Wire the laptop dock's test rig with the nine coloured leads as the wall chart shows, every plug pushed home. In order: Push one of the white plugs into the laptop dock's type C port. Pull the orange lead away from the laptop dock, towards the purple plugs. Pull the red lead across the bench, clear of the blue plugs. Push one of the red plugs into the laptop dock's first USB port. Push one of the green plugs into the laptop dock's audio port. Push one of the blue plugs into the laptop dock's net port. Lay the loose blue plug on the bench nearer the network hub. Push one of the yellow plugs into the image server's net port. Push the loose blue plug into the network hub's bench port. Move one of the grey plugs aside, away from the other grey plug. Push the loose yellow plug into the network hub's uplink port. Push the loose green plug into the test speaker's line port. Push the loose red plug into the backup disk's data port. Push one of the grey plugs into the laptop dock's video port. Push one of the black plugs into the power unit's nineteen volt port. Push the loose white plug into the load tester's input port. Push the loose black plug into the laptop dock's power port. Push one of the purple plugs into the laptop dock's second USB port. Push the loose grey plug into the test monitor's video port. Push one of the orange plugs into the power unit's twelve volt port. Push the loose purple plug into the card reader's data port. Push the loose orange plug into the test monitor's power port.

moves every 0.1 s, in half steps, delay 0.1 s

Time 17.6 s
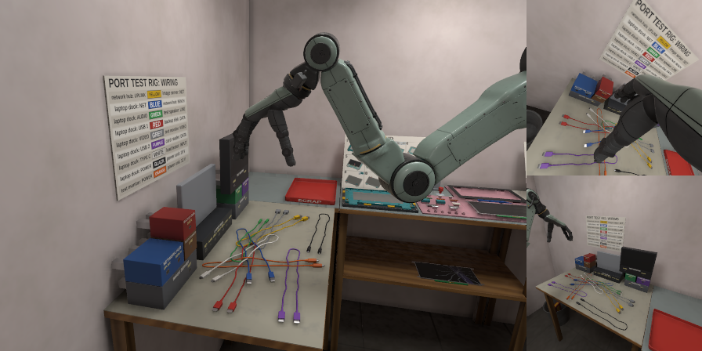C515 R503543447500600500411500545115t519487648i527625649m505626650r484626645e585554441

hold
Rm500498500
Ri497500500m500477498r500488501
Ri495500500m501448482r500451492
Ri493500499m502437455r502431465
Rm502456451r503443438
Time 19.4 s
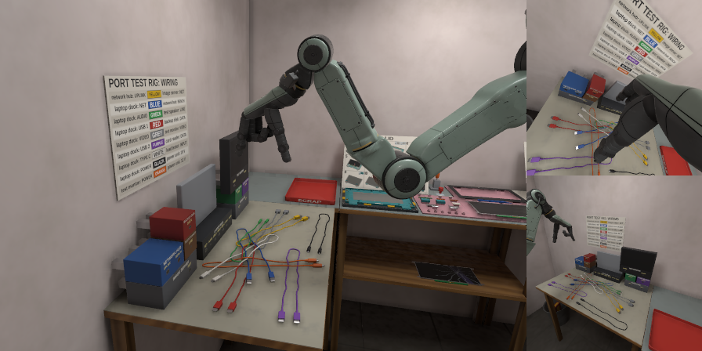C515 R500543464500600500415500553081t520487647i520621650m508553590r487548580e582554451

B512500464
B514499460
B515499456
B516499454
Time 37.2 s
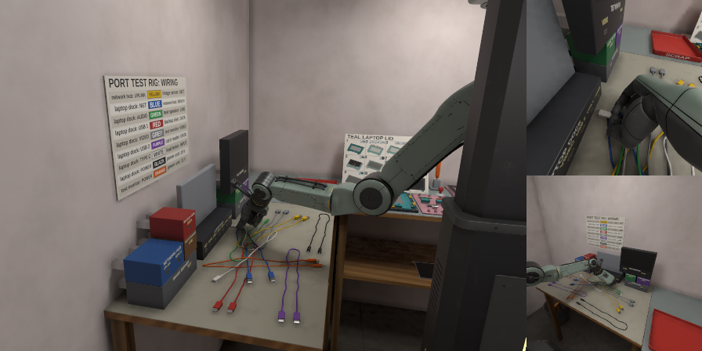C515 R482632542452588503528512595000t522546629i525565631m508554576r486552567e576571464

R490498507493498501500
R489498506495498502500
R486498502
R488498503
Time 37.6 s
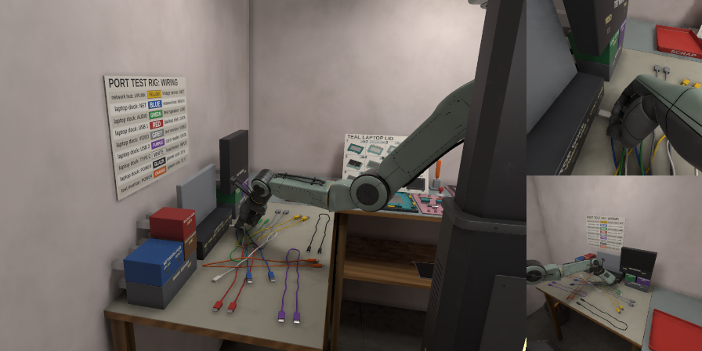C515 R479632542450587497526518595000t522546629i525565631m508554576r486552567e574569466

R490498502
hold
R491498500
hold
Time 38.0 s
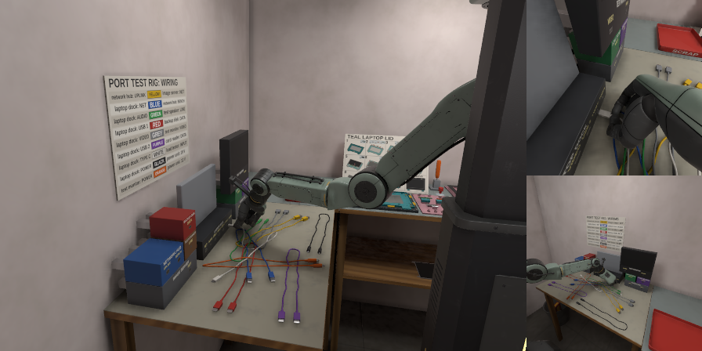C515 R479632543450587497526518595000t522546629i525565631m508554576r486552567e574568467

R491496500501500498500t502512493i503487492r500499501
R494496499499502493500t503519488i504481487m500500501
R494494499498504490500t504523485i505478484
R489494500499504493500
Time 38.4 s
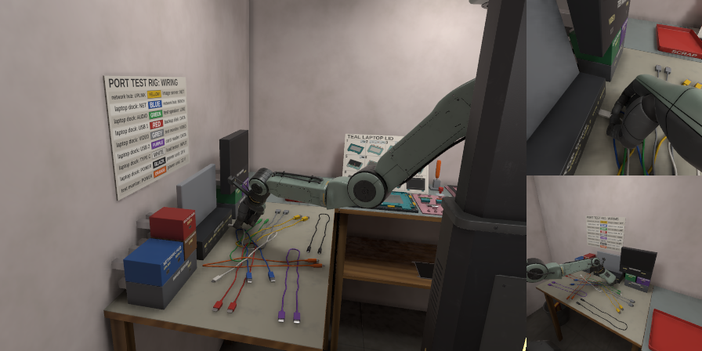C515 R479632542454589497529518594000t522546629i525565631m508554577r486551568e572566467

R485492500i505477484m500500499
R479492502
R477494503
R475496502
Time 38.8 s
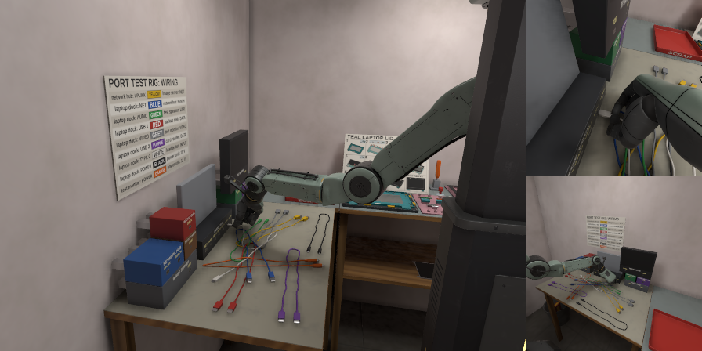C515 R478632542456590498530518594000t522547629i525565631m508554576r486551568e570564468

R474496504
hold
hold
hold
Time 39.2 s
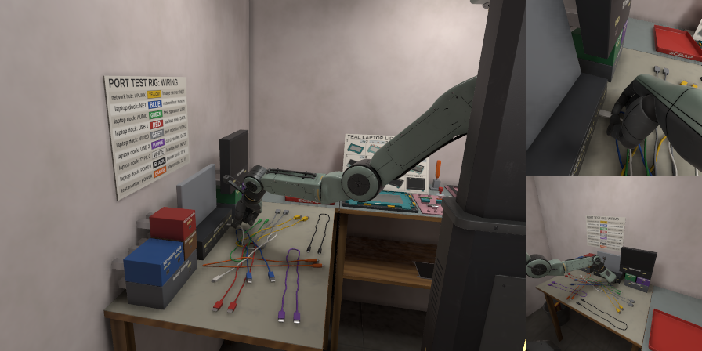C515 R477632542455590498530517594000t522547629i525565632m508554576r486551568e569564468

hold
hold
hold
R491498500500500500500t504521487i505479485m500500501
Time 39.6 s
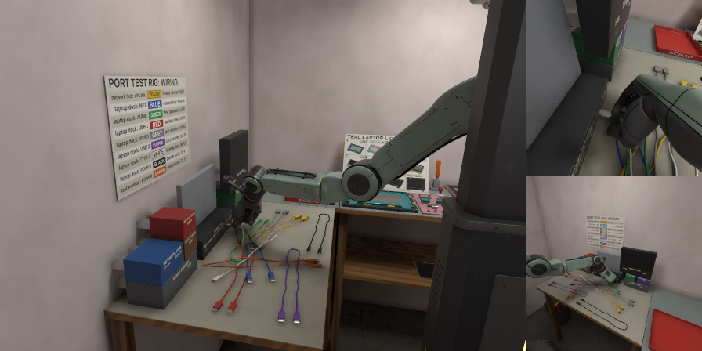C515 R477632542455590498530518594000t522547629i525565632m508554576r486551568e569564468

R500500500t502510493i502490492m500499506r500498505
Rt501497499i500504498m500498509r500499506
R500500500t500492500i499509499m500499507r500497509
R503494497t500491501i499510500m500500504r500499507
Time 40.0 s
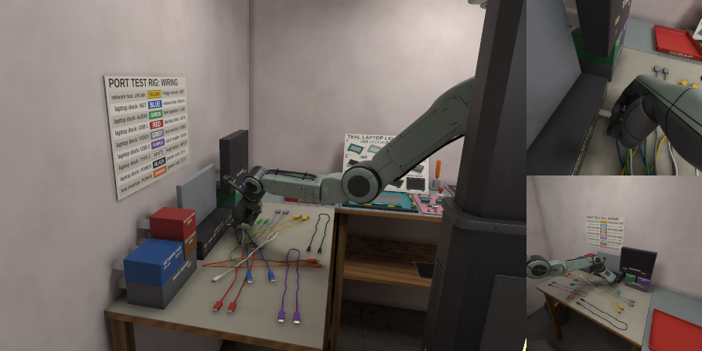C515 R477632542455589498530518594000t522544628i525569630m508552584r487549575e569564468

R508490492t500492501m500500503r500499505
R508482473t500497500i500501500
R505474448t500501500m500501504r500500501
R499472419504498502500
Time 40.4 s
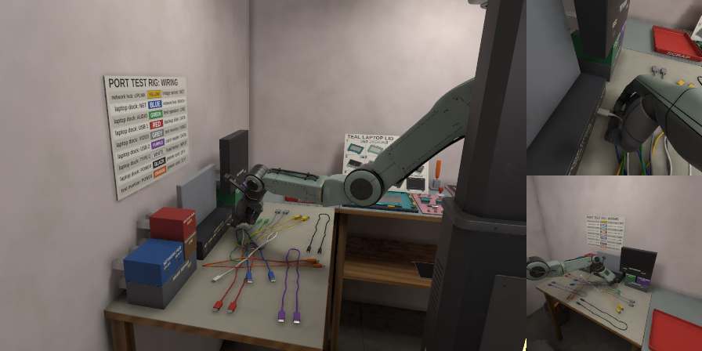C515 R479629538455589498530518594007t522537628i524575630m508552587r487548580e573569464

R494476399505496502500
R487486390505494502500
R482496387506492501500
R478504386507492499500
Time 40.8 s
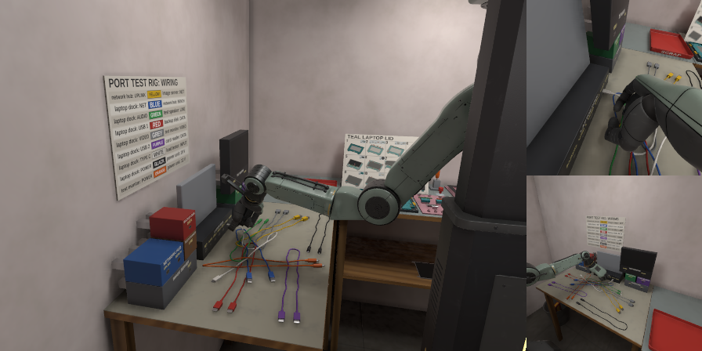C515 R477624516454589500527514595006t522539628i524574630m508553589r487548580e578576451

R473510388510490498500
R470520389511488496500
R471526393511488496500
R472534405509488495500
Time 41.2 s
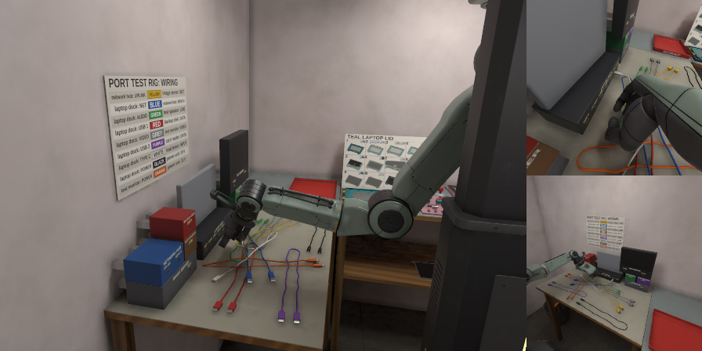C515 R471627492456590504520505598006t522539628i524574630m508553589r487548580e578578440

R476538420507490494500
R484534447503494497500
R491528472
R499520488
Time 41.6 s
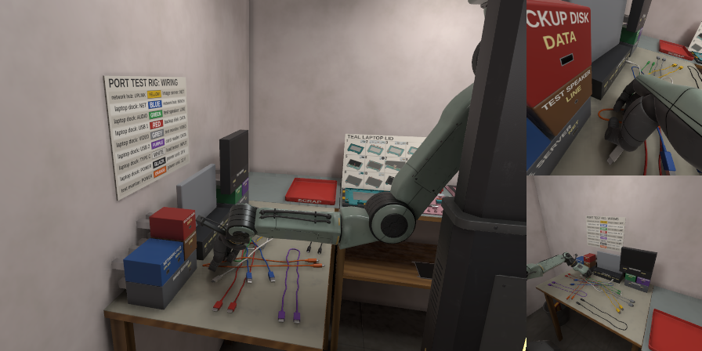C515 R466635477458591506514500599006t522539628i524574630m508553589r487548580e575576435

R502512496
hold
R500504500
hold
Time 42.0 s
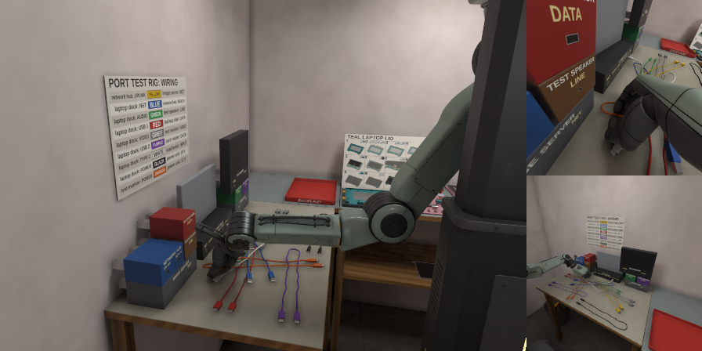C515 R466637476458591506514500599005t522539628i524574630m508553589r487548580e575576435

Rt500499501
Ri500500501
Ri500499501
R501504503t500503500i500495500
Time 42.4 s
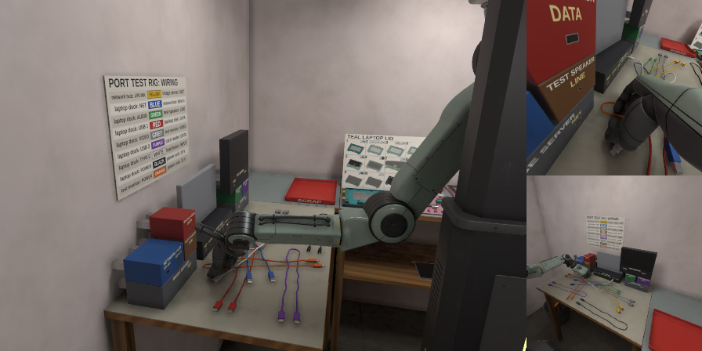C515 R466637476458591505514500599005t522539628i524574631m508553589r487548580e575576435

R501504503502500501500t500504500
Ri501495500
Rt500503500i501495500
Ri501495500
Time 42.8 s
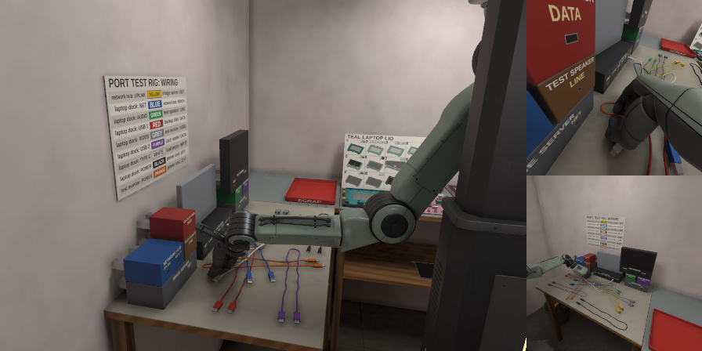C515 R466637476458590506514500599000t523543628i525568631m508553589r487548580e575576435

Rt499503501i500495500
R502498501t499503501i500495500
R502490501t499504500i500495499
R499480502t500505500i501494498
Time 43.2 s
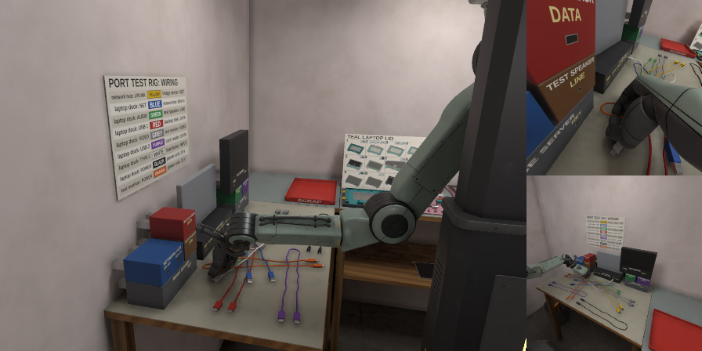C515 R467637476458591506514500599000t522545629i525564632m508553589r487548580e576577435

R497474501t500505499
R496478498t500502498i501497498r500500499
R496484498t500505497i501494496m500500497r500500497
Rt501507496i502492495m500499496r500500496
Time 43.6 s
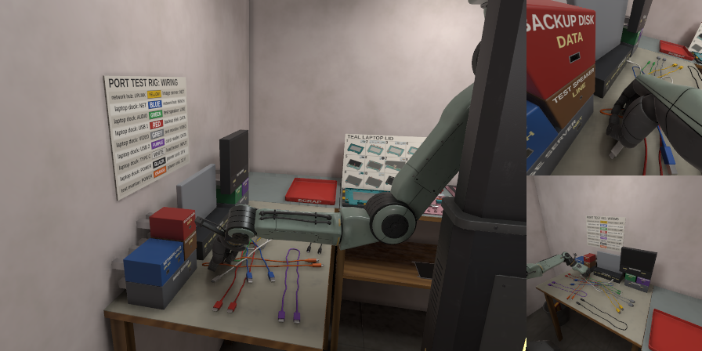C515 R466632476458590506514500599000t523546629i525563632m508553589r487548579e575576435

Rr500500496
Rm500500496r500500497
Rt500506497m500500496r500500497
Ri500494496m500500496r500501497
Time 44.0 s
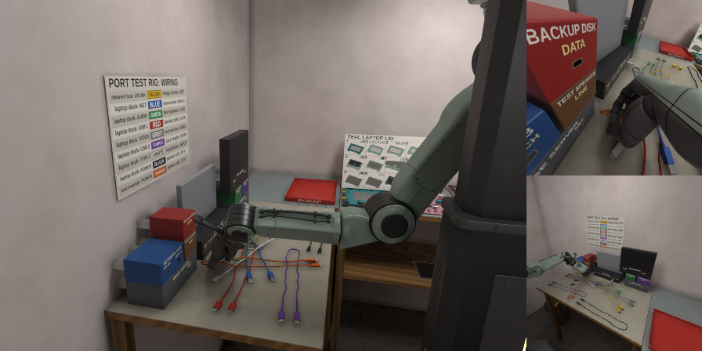C515 R466631476458590506514500599000t523547629i526562631m508552584r487548574e575576435

Rm500500496r500501497
R500498500m500500496r500501497
R500492500500498500500m500500496r500501497
R501482498m500501497r500501497
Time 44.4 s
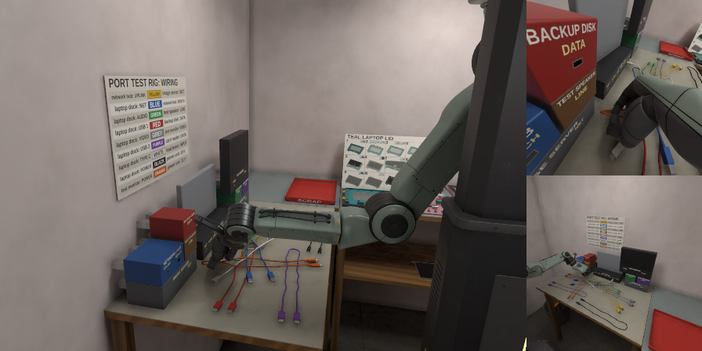C515 R466631476458590506514500599000t523547629i525562631m508552579r487550570e575576435

R501464498501498503500r500501498
R499446497501496507500m500501499r500502498
R499428497500494509500
R496412498500494509500
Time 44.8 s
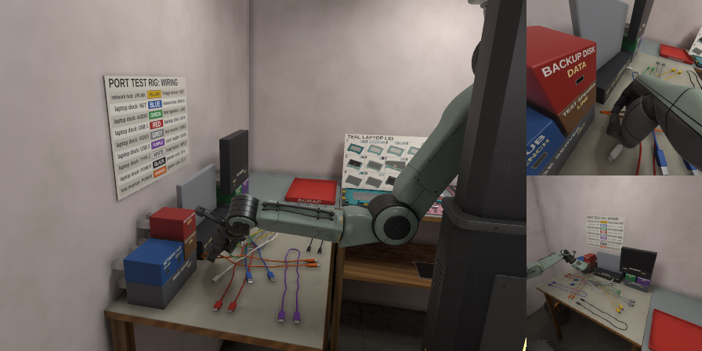C515 R466619475454589505510500599000t523547629i525562631m508554576r486552567e578578435

R495408498500494511500
R490410498501496513500
R486414496501496513500
R485420495501496513500
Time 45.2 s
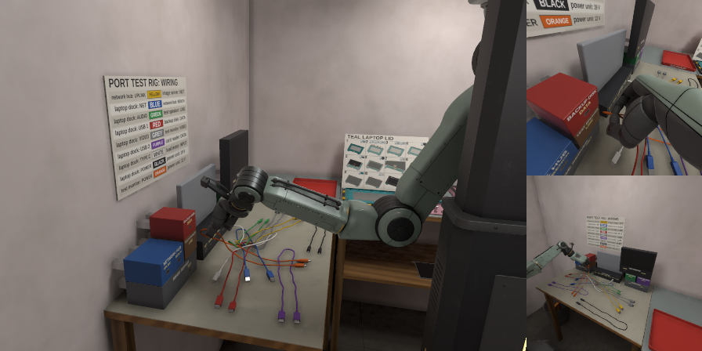C515 R464601475447584504507500600000t523547629i525562631m508554576r486552567e578578435

R487434499501498512500
R491448500502498510500
R494466499501498507500
R496480498
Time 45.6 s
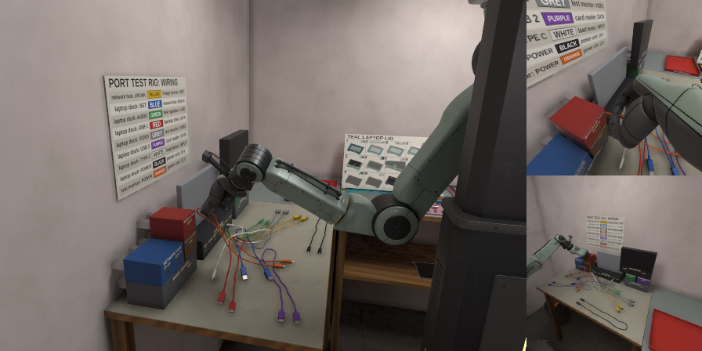C515 R461588474440580503505500600000t523547629i525562631m508554576r486552567e577577435

R498490499499500502500
R498496499
hold
hold
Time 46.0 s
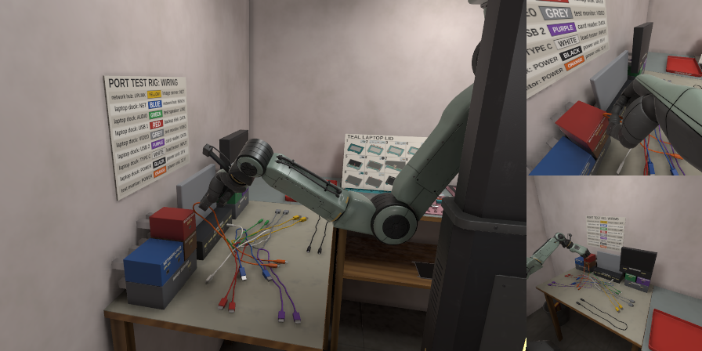C515 R460586474439579503505500600000t523547629i525562631m508554576r486552567e576577435

hold
hold
hold
hold
